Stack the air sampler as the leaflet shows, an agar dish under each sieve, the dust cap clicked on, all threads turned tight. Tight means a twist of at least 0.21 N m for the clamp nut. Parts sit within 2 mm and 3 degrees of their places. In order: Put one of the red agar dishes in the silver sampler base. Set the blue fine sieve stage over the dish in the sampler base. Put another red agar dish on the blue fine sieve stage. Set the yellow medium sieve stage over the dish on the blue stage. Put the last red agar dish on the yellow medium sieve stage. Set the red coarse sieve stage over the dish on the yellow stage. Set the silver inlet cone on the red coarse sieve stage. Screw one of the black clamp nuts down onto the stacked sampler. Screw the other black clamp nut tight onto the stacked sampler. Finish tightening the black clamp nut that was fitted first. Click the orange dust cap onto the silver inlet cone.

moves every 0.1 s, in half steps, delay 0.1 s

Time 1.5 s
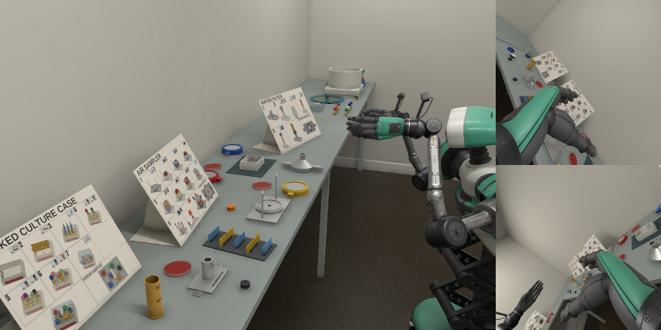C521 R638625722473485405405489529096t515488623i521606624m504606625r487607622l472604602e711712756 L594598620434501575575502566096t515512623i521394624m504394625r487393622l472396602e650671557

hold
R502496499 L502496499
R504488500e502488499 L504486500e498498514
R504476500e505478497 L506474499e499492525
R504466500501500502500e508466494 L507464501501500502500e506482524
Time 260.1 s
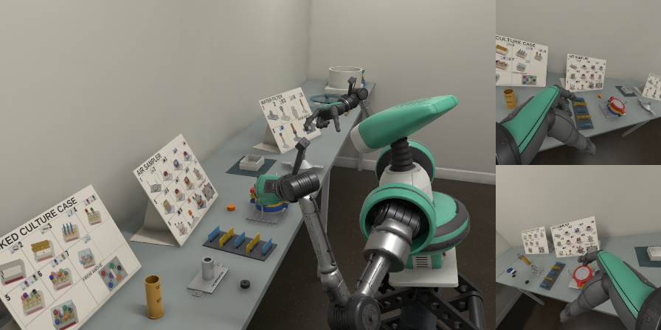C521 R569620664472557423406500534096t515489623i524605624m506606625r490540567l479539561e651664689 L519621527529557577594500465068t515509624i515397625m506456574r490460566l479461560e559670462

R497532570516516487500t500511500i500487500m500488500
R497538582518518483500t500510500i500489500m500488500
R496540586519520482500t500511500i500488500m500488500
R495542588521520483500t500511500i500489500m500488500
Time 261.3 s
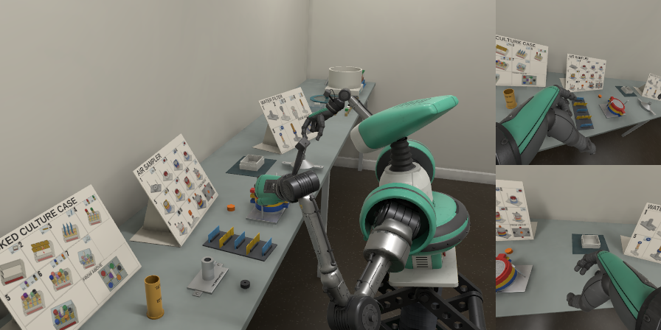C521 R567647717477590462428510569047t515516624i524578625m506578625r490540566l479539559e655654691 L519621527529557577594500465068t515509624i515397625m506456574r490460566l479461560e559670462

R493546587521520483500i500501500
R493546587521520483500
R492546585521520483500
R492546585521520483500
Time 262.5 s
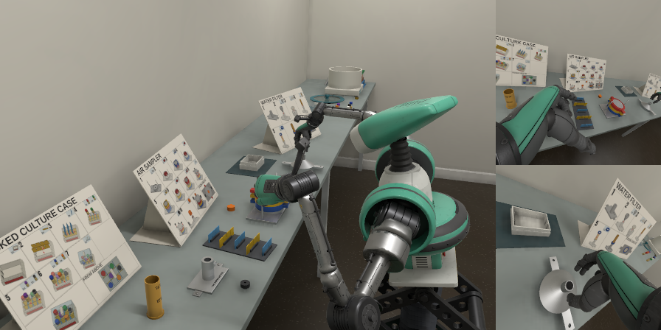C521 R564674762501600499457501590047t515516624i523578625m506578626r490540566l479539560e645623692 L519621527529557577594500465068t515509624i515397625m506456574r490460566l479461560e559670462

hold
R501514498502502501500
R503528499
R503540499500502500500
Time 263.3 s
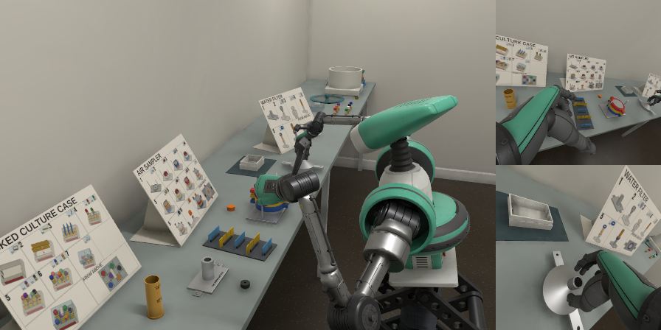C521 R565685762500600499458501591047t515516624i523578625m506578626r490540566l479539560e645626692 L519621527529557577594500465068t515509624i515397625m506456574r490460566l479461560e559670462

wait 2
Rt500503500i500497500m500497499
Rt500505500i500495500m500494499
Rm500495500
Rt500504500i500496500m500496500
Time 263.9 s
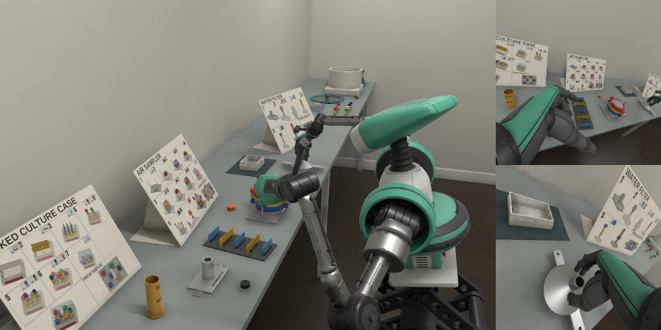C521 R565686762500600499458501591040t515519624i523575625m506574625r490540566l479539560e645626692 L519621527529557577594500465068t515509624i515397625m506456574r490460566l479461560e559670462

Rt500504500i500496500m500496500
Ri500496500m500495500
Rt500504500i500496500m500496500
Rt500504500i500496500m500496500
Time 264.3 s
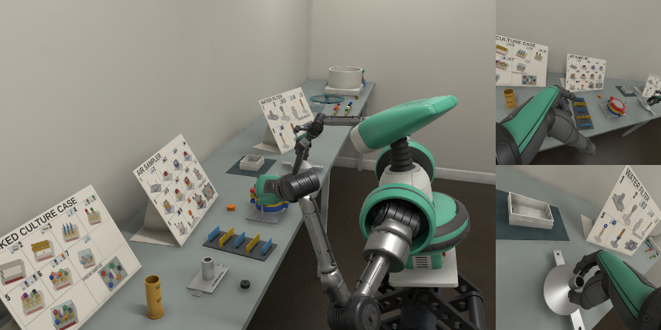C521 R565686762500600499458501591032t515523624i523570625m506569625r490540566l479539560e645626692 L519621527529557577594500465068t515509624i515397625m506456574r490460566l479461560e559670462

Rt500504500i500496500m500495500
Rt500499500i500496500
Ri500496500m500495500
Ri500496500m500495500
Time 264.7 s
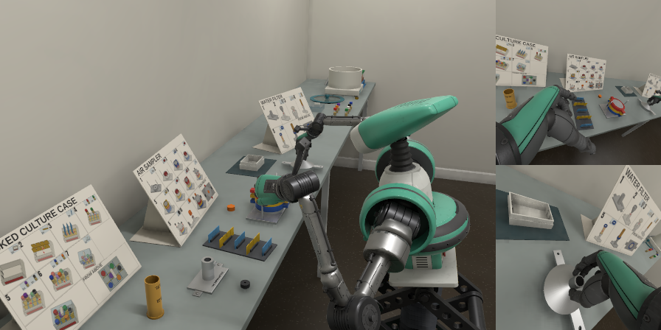C521 R565686762500600499458501591024t515526624i523565625m506563625r490540566l479539560e645626692 L519621527529557577594500465068t515509624i515397625m506456574r490460566l479461560e559670462

Ri500496500m500495500
Ri500495500m500501500
R501500498i500495500m500502500
Rt501507499i500498499m500497499r500500499
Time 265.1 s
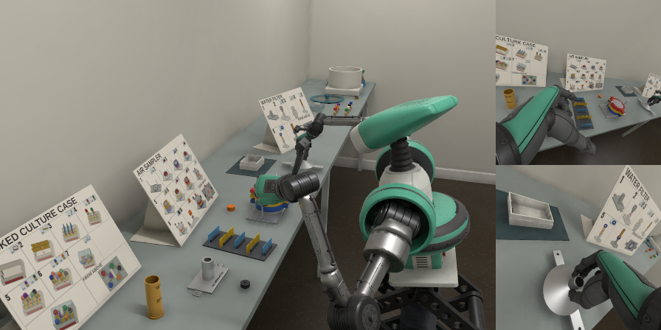C521 R565686762500600499458501591021t515524624i524561625m506560626r490540566l479539560e645626692 L519621527529557577594500465068t515509624i515397625m506456574r490460566l479461560e559670462

Rt502518496i499494497m500490497r500500497l500500498
Ri499493497
Rt501518495i498492497m499492496r500500497l501500497
Rt502521494i498491497m499490496r500500497
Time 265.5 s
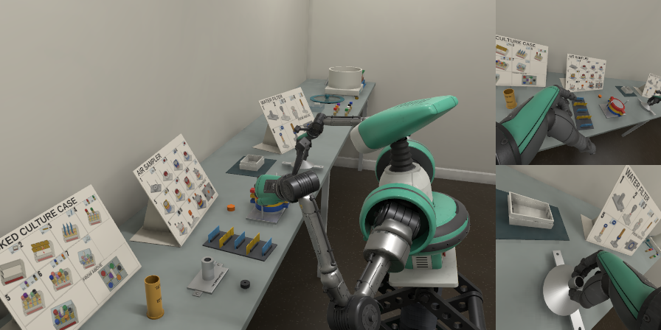C521 R565686761500600500458500591018t515526624i524559625m507559625r490540564l479539558e645626692 L519621527529557577594500465068t515509624i515397625m506456574r490460566l479461560e559670462

Rt502524492i498489496m499489495r500500497l501501497
R502496501r500500497
R502492501r500500497l500500498
R500486500r500501497l500500498
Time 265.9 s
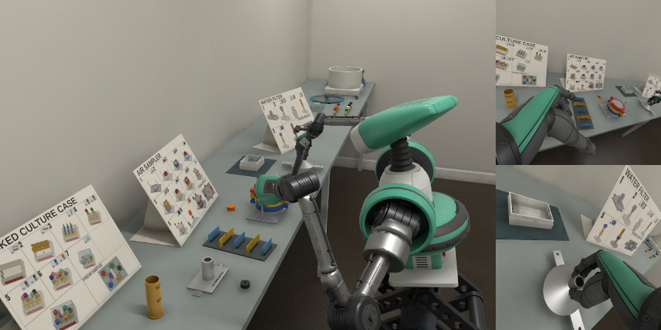C521 R565685762500600500458500591017t515527624i524559625m506558625r490540560l479540554e645627692 L519621527529557577594500465068t515509624i515397625m506456574r490460566l479461560e559670462

R498480499t502525491i497488495m500488494l500500498
Rt503528490i497486494m500487493r500501498l500501498
R501492498t503531488i497484493m499485492
Rt503532487r500501499l500501499
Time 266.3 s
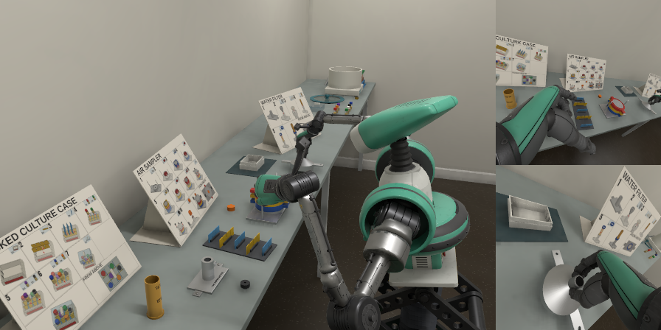C521 R565683762500600500458501591016t515527624i524559625m507558625r490541557l479540552e645626692 L519621527529557577594500465068t515509624i515397625m506456574r490460566l479461560e559670462

R500496500l500501499
R500494500m500485492r499501499
R501484498
R499472497
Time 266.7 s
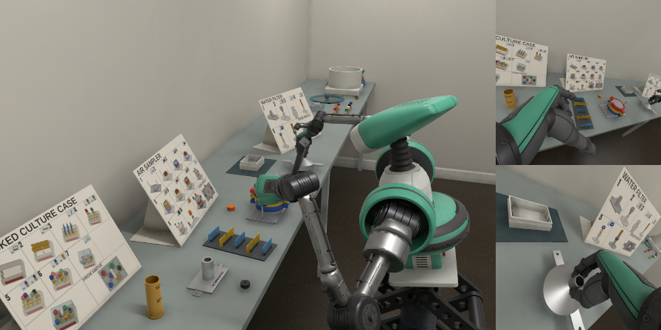C521 R565682762500600499458501591016t515528624i524559625m506558625r490542556l478541551e645626692 L519621527529557577594500465068t515509624i515397625m506456574r490460566l479461560e559670462

R497454493500498500500
R496440488500494500500
R492428476500490500500
R489424466500486500500
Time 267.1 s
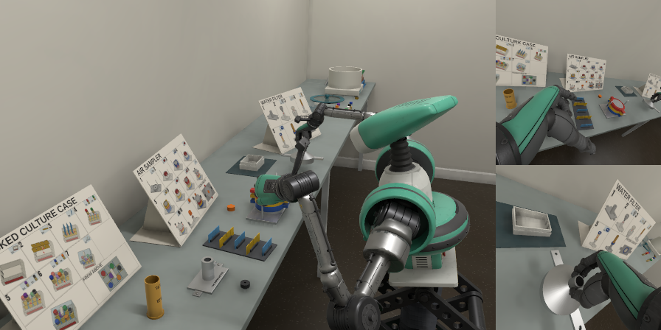C521 R564672760500600500456500590016t515528624i524559625m507558625r490542556l478541551e646624692 L519621527529557577594500465068t515509624i515397625m506456574r490460566l479461560e559670462

R484424456500482500500
R480430446498478499500
R479436441498474499500
R475442436500472500500
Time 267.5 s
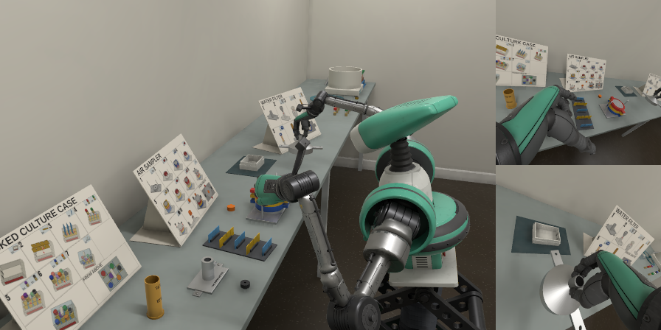C521 R560657750501600500444501583016t515528624i524559625m507558625r490542556l478541551e648621691 L519621527529557577594500465068t515509624i515397625m506456574r490460566l479461560e559670462

R472448434500472500500
R471452431500470500500
R471458428498470499500
R470462425498468499500
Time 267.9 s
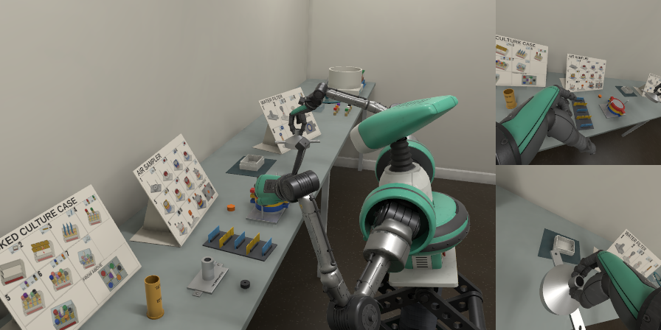C521 R554647736501600500427500568016t515528624i524559625m507558625r490542556l478541551e648618690 L519621527529557577594500465068t515509624i515397625m506456574r490460566l479461560e559670462

R470466423499468502500
R470468423499468502500
R470472423499468502500
R468474421500466500500t504532487m498484491r500501499
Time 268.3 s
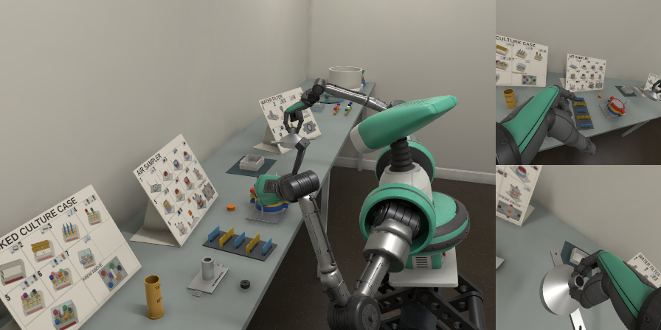C521 R547640720501600500413500550016t515528624i524559625m507558625r490542556l478541551e647614688 L519621527529557577594500465068t515509624i515397625m506456574r490460566l479461560e559670462

R466478420500466500500
R466480420498466499500
R467482419497466501500
R467484419499466502500
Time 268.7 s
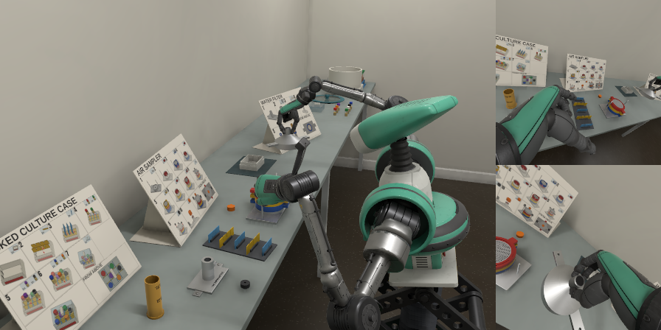C521 R540635703501600500404501526015t515529624i524560625m503556624r490543556l478541551e644610687 L519621527529557577594500465068t515509624i515397625m506456574r490460566l479461560e559670462

R467488419499466502500
R467490419500466500500
R466494418500468500500i496482493
R466496418499468502500
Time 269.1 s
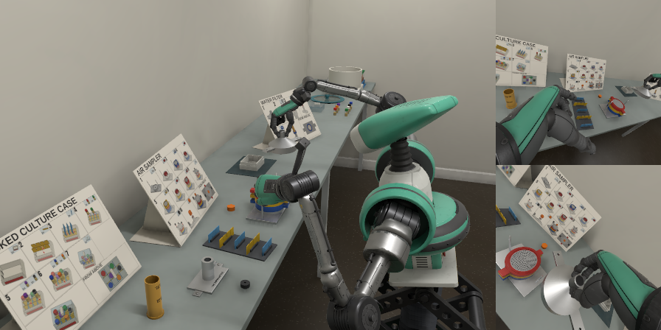C521 R533633686501600501400501501014t515529624i524560625m503556624r490543556l478541551e638606685 L519621527529557577594500465068t515509624i515397625m506456574r490460566l479461560e559670462

R467500419497468501500
R467502419497468501500
R467508419500468500500t502530488i496481492
R469514420500470500500
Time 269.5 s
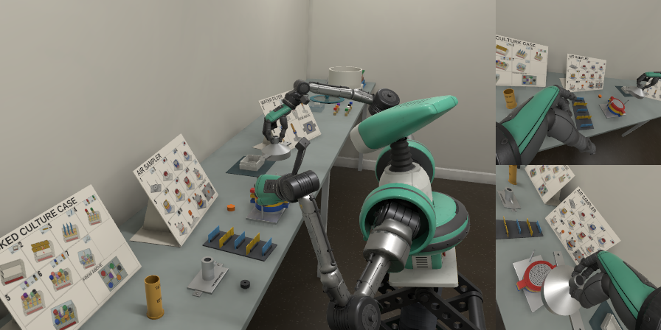C521 R526634668501600500403501478014t515529623i524560625m503556624r490543556l478541551e631602683 L519621527529557577594500465068t515509624i515397625m506456574r490460566l479461560e559670462

R470526425499474502500
R474538435499478502500
R484550458
R492556483500496500500
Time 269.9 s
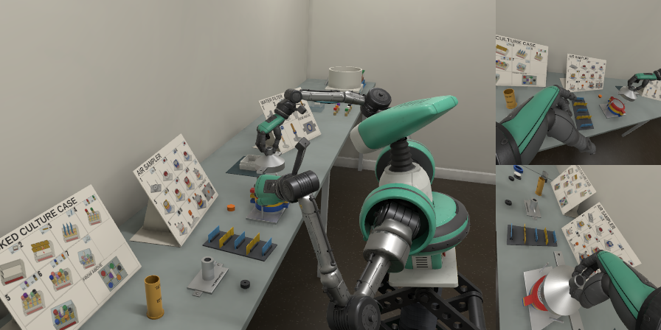C521 R519642653501600501408501460015t515529623i523561625m502556624r490543556l478541551e621601681 L518621527529557577594500465068t515509624i515397625m506456574r490460566l479461560e559670462

R499556497
R502548501t501530488m503485492
R502532501
R500516500m500486492
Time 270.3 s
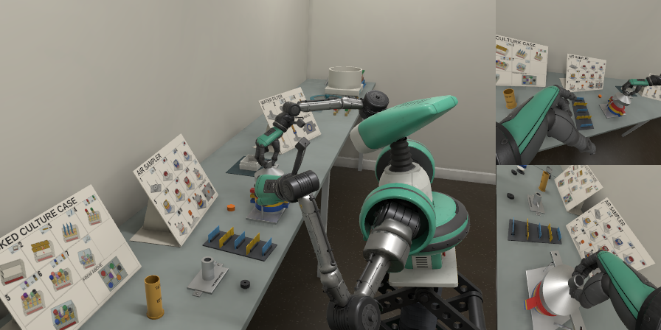C521 R519652652501600501409501460016t515528624i523560625m508558625r490543556l478541551e621603682 L519621527529557577594500465068t515509624i515397625m506456574r490460566l479461560e559670462

R500504500i498483493m495487493
hold
Rt507531488m499486493
hold
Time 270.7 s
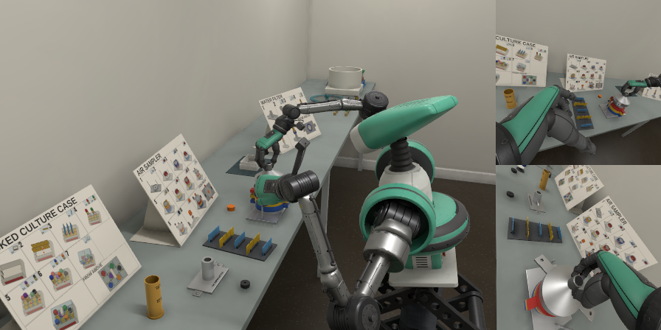C521 R519654652501600501409501460014t510529623i525559625m506556624r490543556l478541551e621604682 L518621527529557577594500465068t515509624i515397625m506456574r490460566l479461560e559670462

Rt509530488i495483492m499487493
hold
hold
Ri497481492m499490494
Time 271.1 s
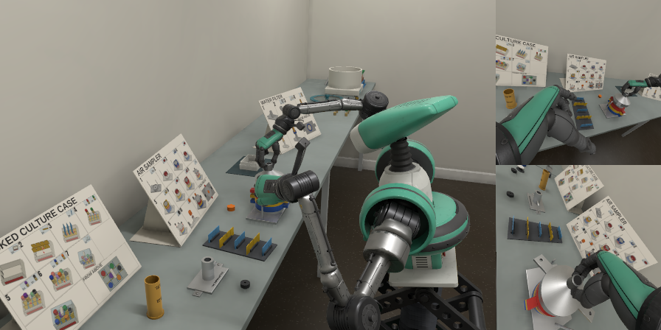C521 R519653652501600501409501460013t512529623i523560625m507554624r490543556l478541551e621604682 L518621527529557577594500465068t515509624i515397625m506456574r490460566l479461560e559670462

hold
hold
R502498501
hold
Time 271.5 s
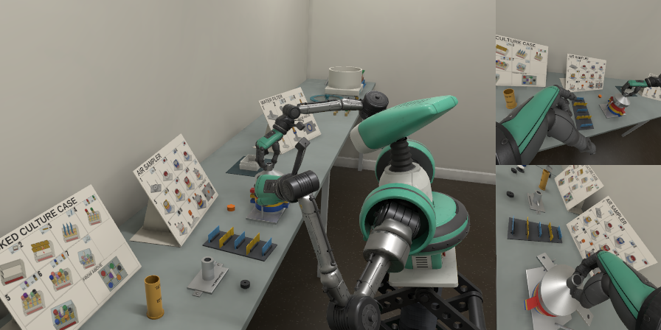C521 R519653652501600501409501460014t514529623i521561625m507554623r490543556l478541551e621604682 L518621527529557577594500465068t515509624i515397625m506456574r490460566l479461560e559670462

hold
hold
R503498502499502502500
R504500505498502503500
R504504508497504505500
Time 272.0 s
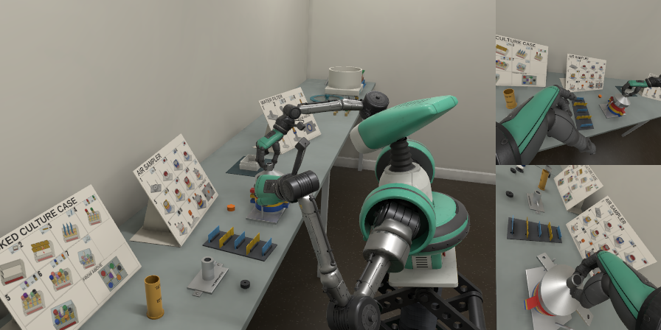C521 R519654653500600500408500460014t514529623i521561625m507554623r490543556l478541551e621604683 L518621527529557577594500465068t515509624i515397625m506456574r490460566l479461560e559670462

R503506509497504505500
R503506509497504505500
R504504508497504505500
R504502505
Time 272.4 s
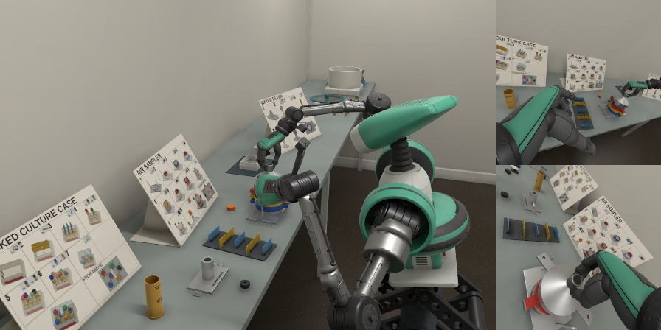C521 R520655654496600498407495463014t514529623i521561625m507554623r490543556l478541551e624606684 L518621527529557577594500465068t515509624i515397625m506456574r490460566l479461560e559670462

R502500504499502502500
hold
hold
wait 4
R501498498500502500500
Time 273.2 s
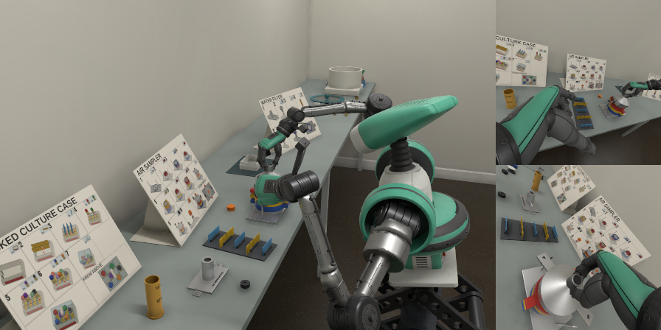C521 R520656655495600497407494464014t514529623i521561625m507554623r490543556l478541551e625607685 L519621527529557577594500465068t515509624i515397625m506456574r490460566l479461560e559670462

hold
R499496497500504500500
hold
R501496498499502502500
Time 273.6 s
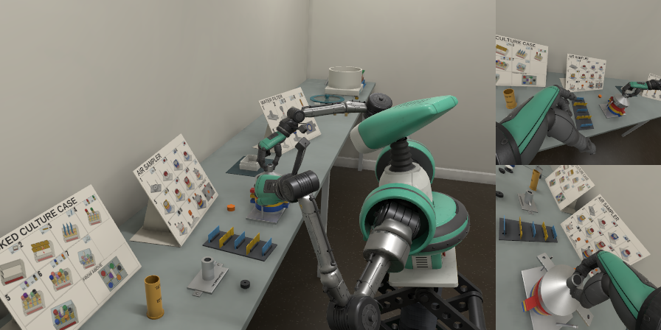C521 R520656655495600497406494466014t514529623i521561625m507554623r490543556l478541551e626607685 L519621527529557577594500465068t515509624i515397625m506456574r490460566l479461560e559670462

R501496498499502502500
R500496500500502500500
hold
Rt506531487m498491495
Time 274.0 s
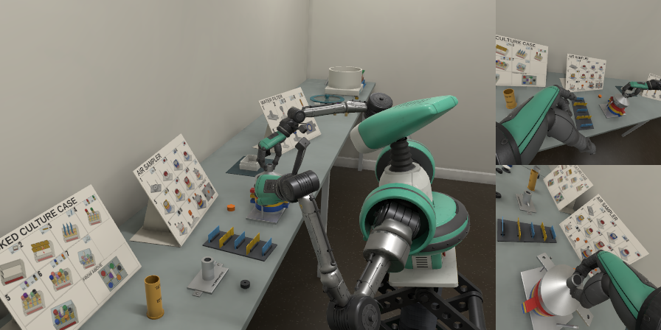C521 R520655655494600497406494467014t514529623i521561625m507554623r490543556l478541551e626606685 L519621527529557577594500465068t515509624i515397625m506456574r490460566l479461560e559670462

hold
hold
Rt504529488i499478490m500497499
R501498498t504531487i498473489m501497501
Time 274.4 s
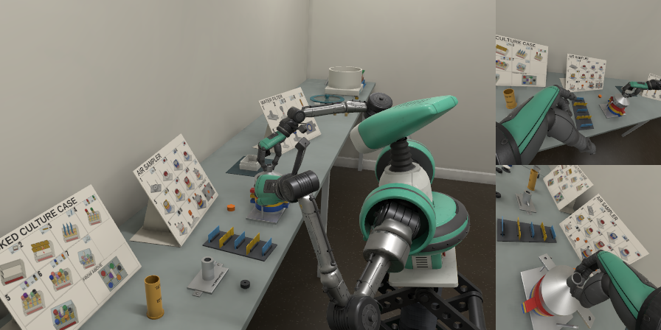C521 R520655655494600497406494467009t515531623i521563626m505548620r490543556l478541551e626606685 L519621527529557577594500465068t515509624i515397625m506456574r490460566l479461560e559670462

hold
Rt506530488i494472489m500496500
Rt509528488i491472487m500496498
R502498501500504500500t507524489i495484494m499487493
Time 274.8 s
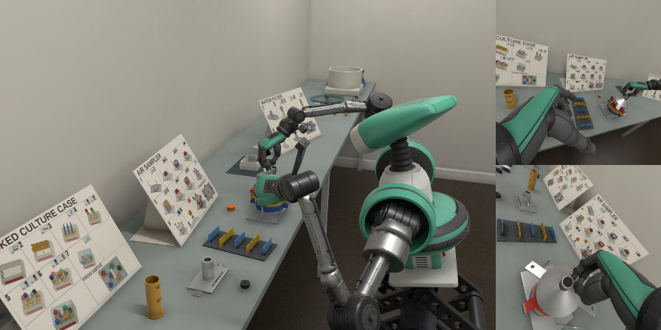C521 R520655654494600497406494467000t514544620i523547622m506551624r490543556l478541551e626606685 L518621527529557577594500465068t515509624i515397625m506456574r490460566l479461560e559670462

R503500502497510501500i497491497
R505502503496516502500t501491505i501507504m500500502r500497510l501498509
R505502503493522503500t501495504i501502502m501501501
R504498501494520501500t502498503r500499508
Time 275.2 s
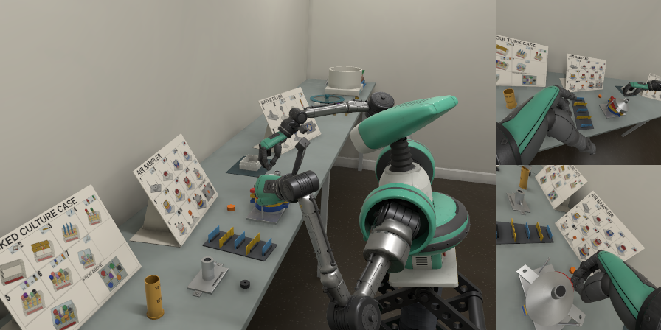C521 R520655655493600495403492476000t514541622i523551625m506550625r490540561l479540556e627606685 L519621527529557577594500465068t515509624i515397625m506456574r490460566l479461560e559670462

R503498499497510501500t501502501l500500502
Rt500503501
Rt501509497i499495498m500495498r500500499l500500499
R500496500
